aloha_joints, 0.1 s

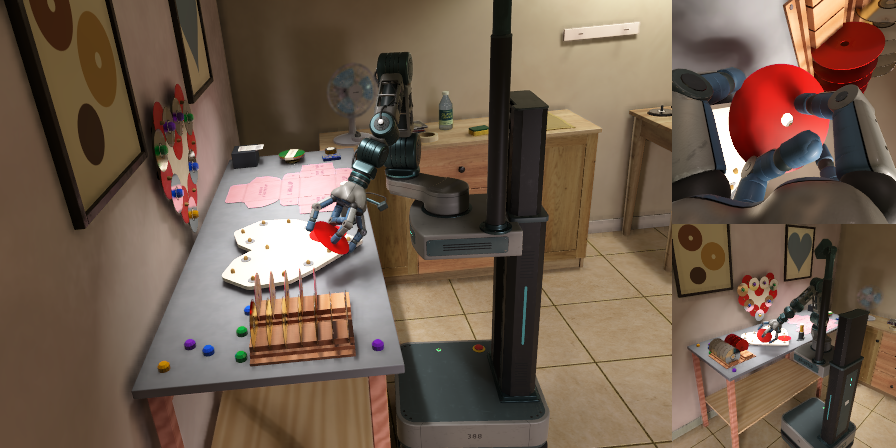R joints 39 -114 1 138 20 3 44, 402 258 120, 48 48 -74, 74 22 63, 113, tips 0 -66 157, 29 0 157, 0 66 158, 24 0 98. Torso joints 577. Base. Camera 240 1659 793, 9 -91 -41, -99 -6 -9
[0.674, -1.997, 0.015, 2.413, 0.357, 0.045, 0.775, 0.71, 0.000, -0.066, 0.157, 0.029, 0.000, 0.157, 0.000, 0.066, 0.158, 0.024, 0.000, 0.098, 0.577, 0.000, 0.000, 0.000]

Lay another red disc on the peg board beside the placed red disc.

[0.840, -1.861, 0.015, 2.423, 0.086, 0.035, 0.796, 0.61, 0.000, -0.063, 0.157, 0.028, 0.000, 0.157, 0.000, 0.061, 0.158, 0.023, 0.000, 0.098, 0.577, 0.000, 0.000, 0.000]
